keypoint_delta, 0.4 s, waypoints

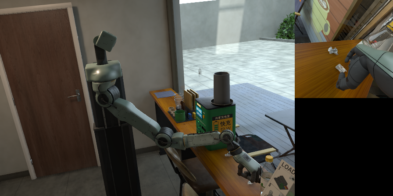R 455 862 1081, 0 100 0, 68 0 -73, 27, tips 22 24 129, 22 88 131, 8 52 90, -13 48 80. Base. Camera 881, -3 31 95, 99 11 0

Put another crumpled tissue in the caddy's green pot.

R499522500499501503506501497t500500500i499501500m500500500r500500500 B500500500
